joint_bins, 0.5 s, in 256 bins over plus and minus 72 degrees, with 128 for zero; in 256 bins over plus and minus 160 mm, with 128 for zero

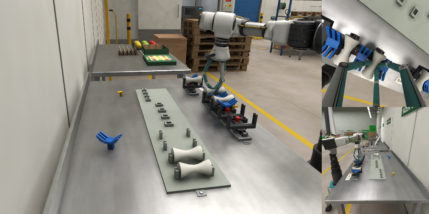R joints 93 92 -80 126 -90 104 -35, 320 -405 90, -6 -14 -99, -37 -92 15, 15, tips 0 -20 199, 5 8 197, -7 9 197. Torso joints 291. Base. Camera 1128 384 438, -52 -77 -37, -84 55 2

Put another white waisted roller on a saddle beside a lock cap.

127 128 128 128 127 127 128 0 128 128 128 128 128 128 128 128 128 128 128 128 128
